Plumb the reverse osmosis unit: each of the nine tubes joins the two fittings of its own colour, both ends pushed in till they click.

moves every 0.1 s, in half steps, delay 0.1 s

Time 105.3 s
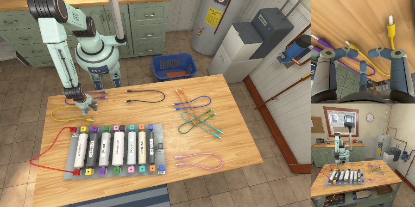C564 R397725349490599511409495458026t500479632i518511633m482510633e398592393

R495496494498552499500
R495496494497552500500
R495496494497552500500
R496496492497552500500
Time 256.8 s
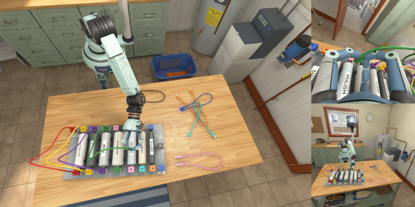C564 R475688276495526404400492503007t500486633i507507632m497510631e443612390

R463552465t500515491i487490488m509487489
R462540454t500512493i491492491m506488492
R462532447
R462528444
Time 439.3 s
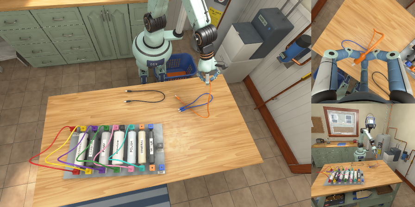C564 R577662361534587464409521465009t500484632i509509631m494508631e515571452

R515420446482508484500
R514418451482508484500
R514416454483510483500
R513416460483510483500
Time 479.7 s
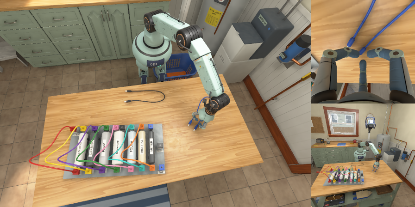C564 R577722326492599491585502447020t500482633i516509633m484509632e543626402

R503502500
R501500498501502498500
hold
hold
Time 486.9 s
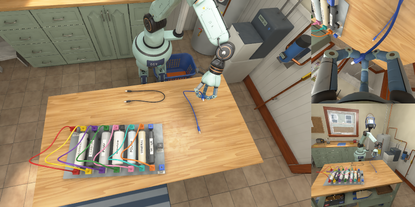C564 R568668343484586451595526515009t500484633i508508631m494509630e530582435

R501372536473456523500t500512493i490491492m506491493
R501370536471456523500t500513492i490490491m507490492
R501374536471458523500t500515491i488489489m509489491
R502374534469460525500t500516490i487488488m510488489
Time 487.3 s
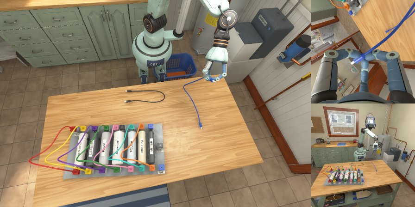C564 R569636352493569428578549539009t500484633i508508632m494509631e515570458

R502370534467462525500t500516489i486488486m511488488
R499372534465466524500
R497372535465468524500
R486374532464472525500
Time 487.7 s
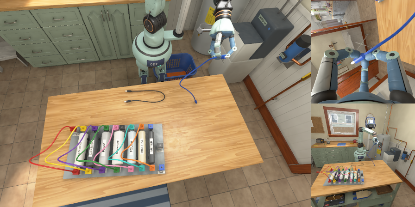C564 R569610358502550413558570542009t500484633i508508632m494509631e505567469

R467382528464478525500
R436398520466488529500
R406418513467498535500
R382450502472508544500
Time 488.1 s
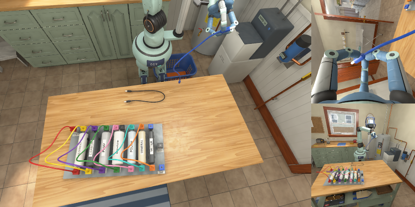C564 R556584363506524403533591524009t500484633i508508632m494509631e489567484

R368480494479514552500
R365502487486520556500
R366512486492524558500
R366516483498526560500
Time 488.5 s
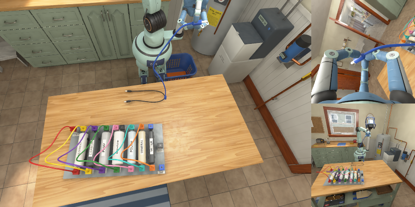C564 R530581361489511401501599511009t500484633i508508631m494509631e487568493

R363518480502528561500
R360518481506530562500
R363518480510532560500
R363518480514532558500
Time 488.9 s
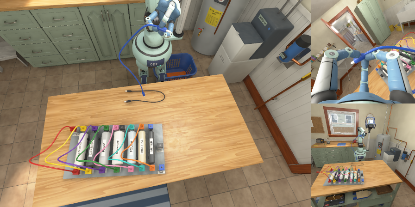C564 R500584357468502405459590516009t500484633i508508631m494509631e494569499

R363518480520530557500
R360518481523530557500
R364518482525528553500
R363526480529526551500
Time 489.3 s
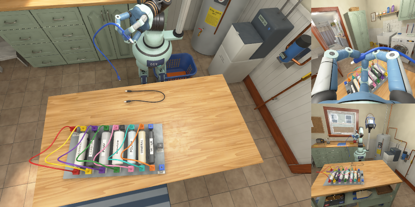C564 R471588353449496414431562538009t500484633i508508631m494509631e504567492

R365536477533524547500
R390562474529520529500
R426590472521514508500
R469610472518510499500
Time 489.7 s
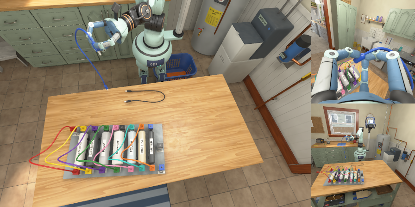C564 R445598348438498422425531559009t500484633i508508631m494509631e506566477

R500620473516510495500
R521622475516510495500
R527616477516508495500
R529616477516508495500
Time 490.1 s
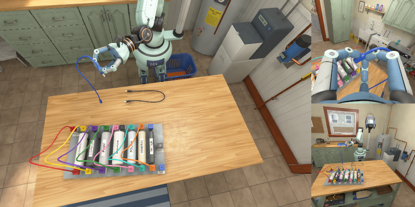C564 R446624343433509426430525567009t500484633i508508631m494509631e502568461

R533618475516508495500
R541616475518508496500
R548610476518508496500
R558602476516506499500
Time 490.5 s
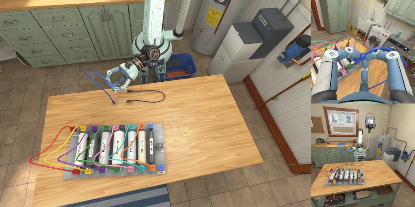C564 R454649338429520433435519574009t500484633i508508631m494509631e502573443

R563590475512504504500
R569582477510500507500
R575574476510498510500
R582568476509498512500
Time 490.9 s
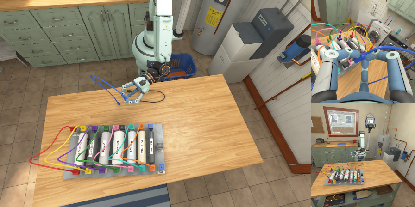C564 R468669333427523436436510576009t500484633i508508631m494509631e508582426

R585562476509500512500
R587560477509500512500
R587560477509498512500
R588562475508498513500
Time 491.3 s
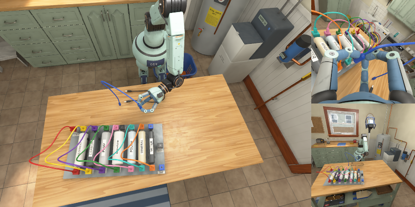C564 R489684327425521437435497576009t500484633i508508631m494509631e522598412

R581560475509500512500
R562564474512500511500
R536564472512498511500
R501560471511498508500
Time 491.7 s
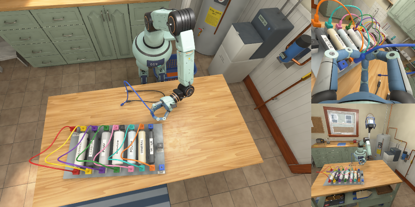C564 R502698322423518439436486576009t500484633i508508631m494509631e531613403

R480554473511498508500
R480534483
Rt500515491i488489489m509489490
Rt500513493i490491492m507491493
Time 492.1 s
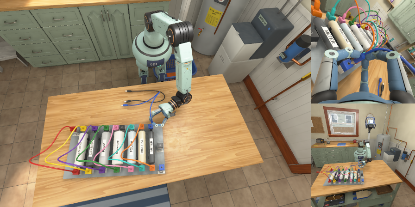C564 R500705318423518439436480574009t500484633i508508631m494509631e531620399

hold
Rt500513492
R498502499i490490491m507490492
R494508495503502502500
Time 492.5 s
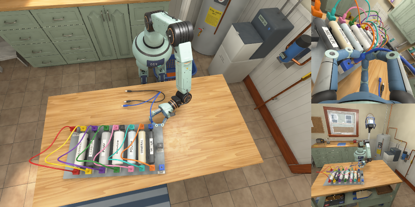C564 R500705318423518439436480574009t500484634i508509632m494509631e531620399

R489516492505502504500
R490516493503500502500
R494508495
hold
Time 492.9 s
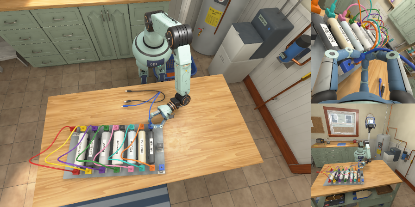C564 R498708317422518440437477574009t500484634i508509632m494509631e530622398

hold
R500502500
hold
hold
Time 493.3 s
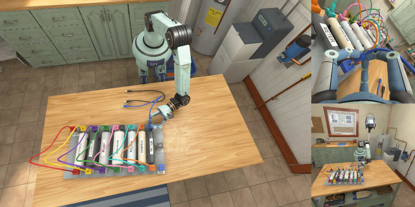C564 R498708317422518440437477574009t500484634i508509632m494509631e530623397

hold
hold
hold
R506502499502498514500
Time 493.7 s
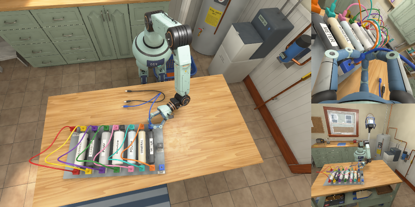C564 R498708317422518440437477574009t500484634i508509632m494509631e530623397

R511504498504496525500
R510508500503496520500
R504506501
R500506500
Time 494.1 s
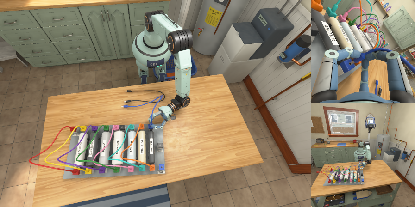C564 R499709317422509438439468572009t500484634i508509632m494509631e532628396

R498508499
R497508500
R496508499
R496508499
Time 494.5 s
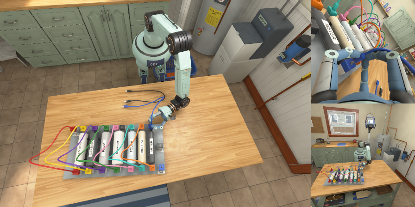C564 R499711316422509438439468572009t500484634i508509632m494509631e531629395

R496508499
R500508500
R502508501
R502510501t500514491i488489490m509489491
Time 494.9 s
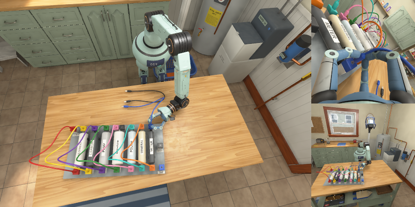C564 R498712316422509438439468573009t500484634i508509632m494509631e531630395

R501512498t500516490i487488488m510488489
Rt500517489i485487486m511487488
R500510500
Rm511487488
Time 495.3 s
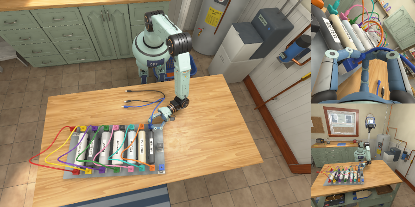C564 R498713316422509438439468572009t500485634i508509632m495509631e532631395

hold
hold
hold
R500510500t500522483i478484477m517483479
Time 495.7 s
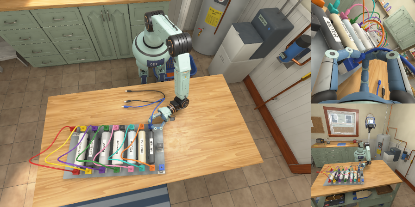C564 R498714316422509438439468572009t500485634i508509632m495509631e532632395

R500516500t500525480i476482473m520482475
R499522502i475482471m520482474
R499526502m520481474
R499532502t500524480
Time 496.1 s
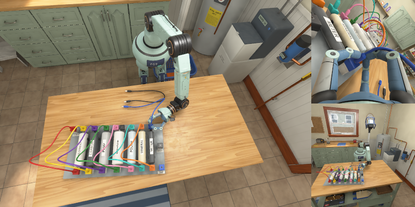C564 R499715316422508438439469573009t500486633i510509633m497510631e532633394

R498536503
R499534502
R498540503
R498540503
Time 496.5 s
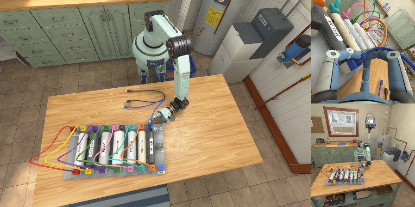C564 R499716316422508438439470573010t500487633i511510633m498511631e532635394

R498538503
R498530503t500523480i471480469m518479473
R498520503
R498512503
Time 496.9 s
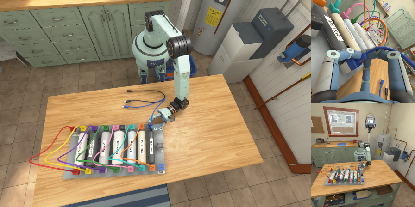C564 R499716316422509438439470573010t500487633i511510633m498512631e532634394

R498504503
R498504503
R498504503
hold
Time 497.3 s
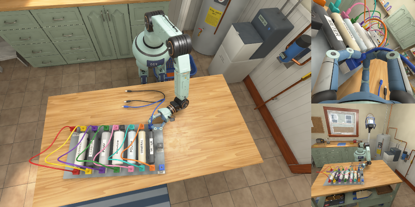C564 R499715316422509438439469573009t500487634i509509633m497511632e532633394

hold
hold
hold
R499504502t500523481i475482472m519482474
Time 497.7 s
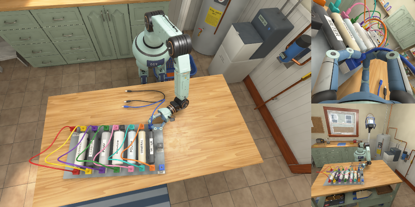C564 R499715316422509438439469573009t500487634i509509633m497511632e532633394

R499500502t500514489i485488485m510487486
R498494503t500501496i499496496m496496497
R498490503t500496499i506500500m489500501
R505492506t500497499i508501501m488501502
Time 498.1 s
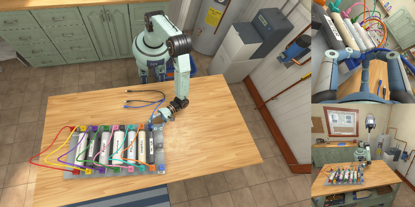C564 R498715316422510438439468572011t500483633i508509631m493509630e532632394

R518496513t500498500i510501502m489502503
R537492527t500499499i510500502m495500501
R552484541i507500501m499499500
R551474555500502500500t500501500i501500500
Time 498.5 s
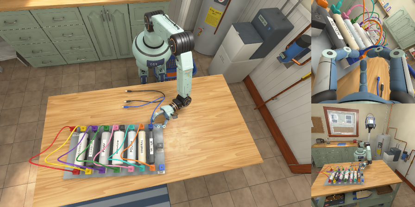C564 R506712322422510438438468572023t500481632i519509633m483510633e536629397

R540468560497504498500i498500500m501499500
R513480542487512483500i497500500
R487494520478522469500
R472502507473528463500
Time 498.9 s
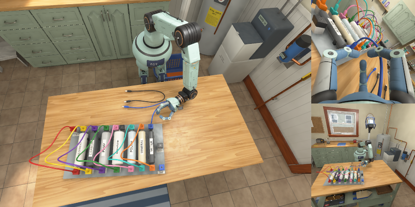C564 R509708331419514444442482579021t500482633i517509633m484509633e540622402

R472502504471530461500
R472500504469532462500
R474502505469530465500
R472502507471530466500
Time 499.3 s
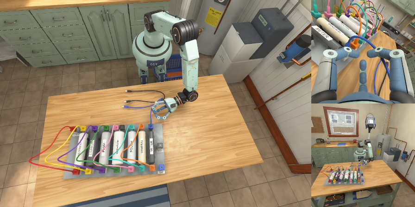C564 R504708332414525457458512590020t500482633i516509633m484509633e537619402

R471500506469532467500i499500500
R474502505469532467500
R474502505468534469500
R474500505468536469500
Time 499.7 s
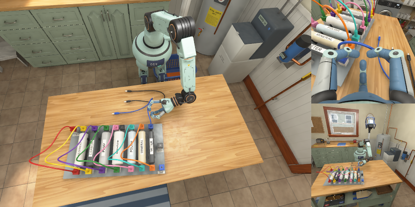C564 R497709334413541472491543590019t500482633i515509633m484509633e531615402

R474502505470534470500
R474502505469536472500
R474500505469536475500
R474500505469536475500
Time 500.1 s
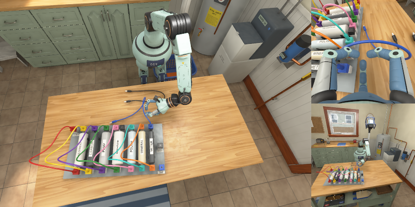C564 R492710335417552482520559578019t500482633i515509633m484509633e526612402

R472502507469538475500
R474502505471540476500
R474500505469542477500t500499500
R474500505469542477500
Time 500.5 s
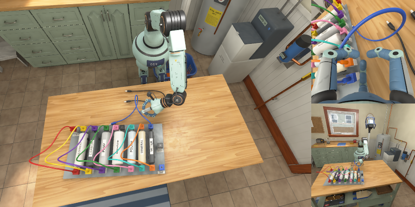C564 R486710337425566493555568548020t500482633i515509633m484509633e519608402

R472500507471540479500
R472502507473540480500
R472502507473544480500
R474502505473544480500
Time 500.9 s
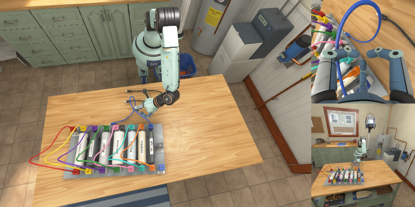C564 R481711338434575499574565518020t500482633i515509633m484509633e514606403

R474502505471544481500
R472502507475544484500
R474504505475546484500
R476506505475546484500
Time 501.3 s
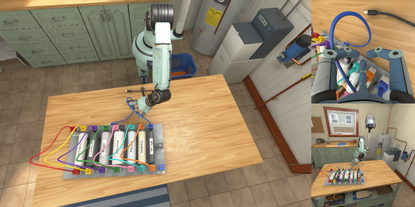C564 R475712339447585504581552474020t500482633i515509633m484509633e506603404

R475508507476546482500t500501500
R475508507477546483500
R476508505481544486500
R485506504489528492500
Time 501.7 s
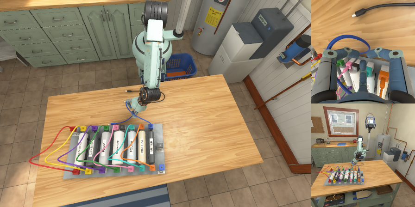C564 R471713341458591505574537443019t500482632i515509633m484509633e501602405

hold
R500500500498502499500
hold
R500500500m501500500
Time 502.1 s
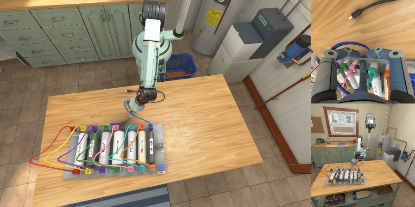C564 R469714341461592505569533436019t500483632i515509633m484509633e499602406

R499502502498502499500
R490506503492520494500
R482512504484540488500
R476514505481550486500t500499500
